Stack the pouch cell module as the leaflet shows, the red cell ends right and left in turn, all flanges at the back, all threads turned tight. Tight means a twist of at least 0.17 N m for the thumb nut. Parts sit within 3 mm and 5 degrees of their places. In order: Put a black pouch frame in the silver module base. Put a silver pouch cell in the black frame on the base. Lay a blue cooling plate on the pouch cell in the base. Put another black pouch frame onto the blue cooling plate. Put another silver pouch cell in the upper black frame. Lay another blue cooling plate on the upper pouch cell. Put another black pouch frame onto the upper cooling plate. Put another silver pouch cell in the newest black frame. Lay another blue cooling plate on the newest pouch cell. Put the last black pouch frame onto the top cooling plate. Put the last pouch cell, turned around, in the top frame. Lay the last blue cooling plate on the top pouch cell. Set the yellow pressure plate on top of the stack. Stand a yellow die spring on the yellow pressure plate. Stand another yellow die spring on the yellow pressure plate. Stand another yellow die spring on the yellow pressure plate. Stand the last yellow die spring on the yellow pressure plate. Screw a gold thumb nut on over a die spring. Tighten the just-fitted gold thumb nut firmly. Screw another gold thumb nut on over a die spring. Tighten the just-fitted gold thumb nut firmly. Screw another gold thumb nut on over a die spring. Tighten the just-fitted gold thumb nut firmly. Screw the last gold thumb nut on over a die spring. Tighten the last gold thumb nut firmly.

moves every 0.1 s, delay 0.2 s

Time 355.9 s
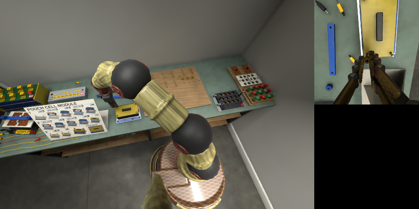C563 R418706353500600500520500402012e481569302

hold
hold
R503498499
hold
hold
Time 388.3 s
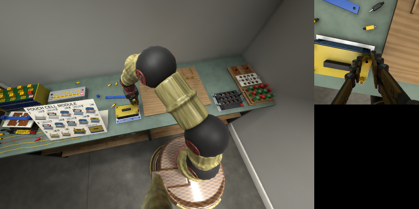C563 R454712360500600500590500543021e498563308

R501498500500547500500
R501498500500559500500
R501498500500562500500
R501498499500562500500
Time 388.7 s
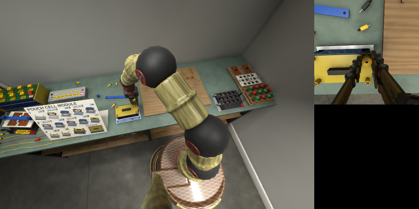C563 R454712360500600500600500500021e498563308

R501498499500562500500
R501498499500562500500
R501498499500562500500
R501498499500562500500
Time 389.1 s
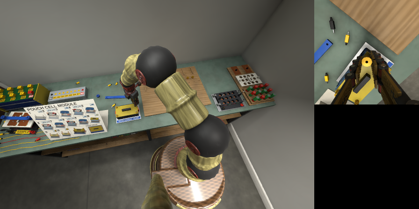C563 R454712360500600500562500422021e498563307

R501498499500562500500
R501498499500561500500
R501498499500561500500
R501498499500562500500
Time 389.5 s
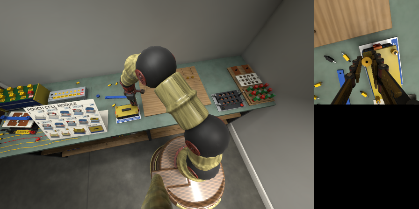C563 R454712360500600500478500402021e498563307

R500498499500562500500
R500498499500562501500
R500498499500562501500
R500498499500562501500
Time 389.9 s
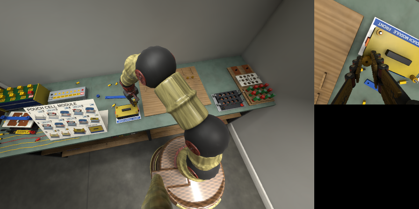C563 R454712360500600500410500455021e498563307

R500498499500562500500
R500498499500562500500
R500498499500562501500
R500498499500562501500
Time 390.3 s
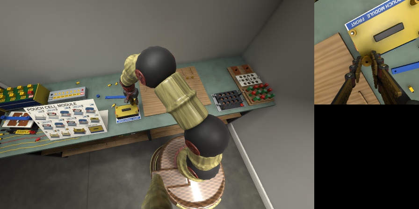C563 R454712360500600500409500542021e497563307

R500498499500562500500
R500498499500562500500
R500498499500562500500
R500498500500562500500
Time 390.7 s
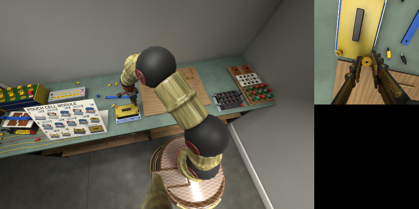C563 R454712360500600500476500597021e498563307

R500498500500558500510
R500498500501537500500
R500498500501514500500
hold
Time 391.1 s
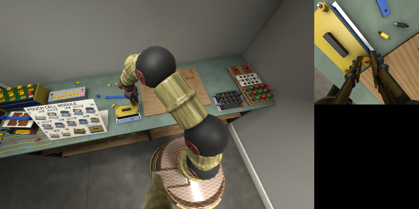C563 R454712360500600500556500583021e498563308

R500498500500500501500
hold
hold
hold
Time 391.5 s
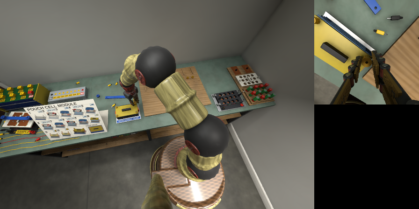C563 R454712360500600500561500579032e498563307

R502498499500496500500
R502498499500475500500
R501499499500452500500
R501499499501441500500
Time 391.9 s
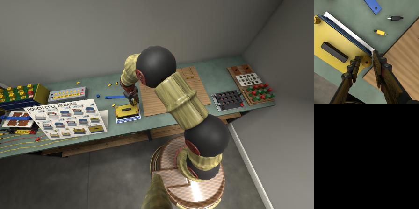C563 R454712360500600500556500583032e498563308

R501498499501439500500
R501497499500438500500
R501498499500438500500
R501499499500438500500
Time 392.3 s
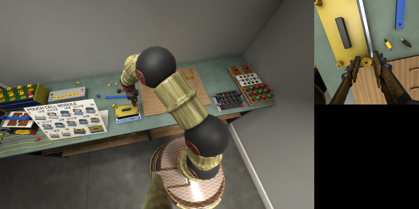C563 R454712360500600501476499597032e498563307

R501498499500438500500
R501498499500438500500
R501498499500438500500
R501498499500438500500
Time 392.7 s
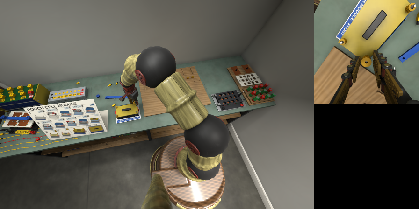C563 R454712360500600500409500541032e498563307

R501498499500438500500
R501498499500439500500
R501499499500439500500
R501498499500438500500
